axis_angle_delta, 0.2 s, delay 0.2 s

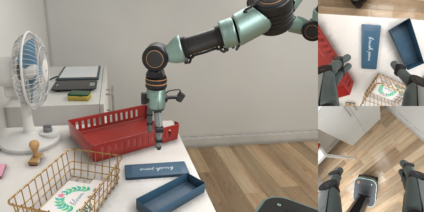R 532 -245 267, 32 25 -91, 15 -97 -21, 126, tips 0 -75 146, 12 74 147, -12 74 147. L 351 658 127, 1 -1 -100, -71 70 -2, 92, tips 0 55 145, 12 -54 147, -12 -54 147. Camera -154 1322 515, 56 -76 -33, -80 -60 1

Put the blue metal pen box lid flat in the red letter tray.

right position: 0.0 0.0 -4.2; rotation: 0.43 -0.90 -0.04 0.1
left position: 0.0 -0.1 -4.3; gripper: 9.2; thumb: 0.0 0.0 0.0; index: 0.0 0.0 0.0; middle: 0.0 0.0 0.0
